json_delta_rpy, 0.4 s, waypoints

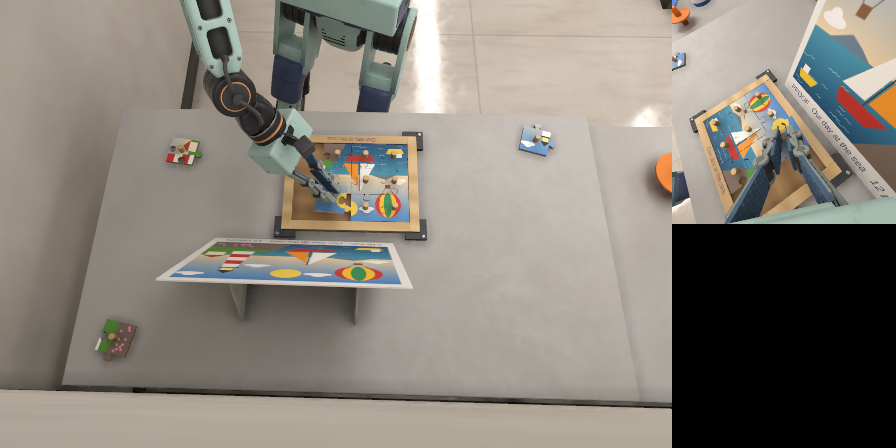R 442 165 86, 0 54 -84, 100 1 1, 10. Base. Camera 775 331 895, -32 -15 -94, -39 92 -1

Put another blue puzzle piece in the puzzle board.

{"arm": {"position": {"x": -2.4, "y": 7.9, "z": -27.9}, "rotation": {"roll": 0.0, "pitch": 0.1, "yaw": 5.2}, "grip": 0.00}, "base": {"forward": 0.0, "left": 0.2, "turn_left": 0.0}}
